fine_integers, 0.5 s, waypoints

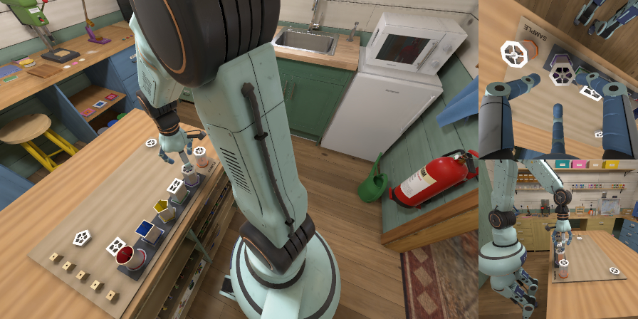R 351 -155 148, 0 -2 -100, 3 100 -2, 65, tips 0 -41 146, 35 20 147, -35 20 147. Base. Camera 1 141 669, 24 -57 -78, -92 -39 0
35082,-15472,14756,-398,-31368,285,6483,0,-4058,14639,3516,2000,14682,-3499,1980,14666,0,0,0

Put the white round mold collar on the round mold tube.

45237,-18970,16119,-2109,-31321,170,6531,0,-4096,14643,3528,1949,14678,-3453,1935,14664,2,15,0
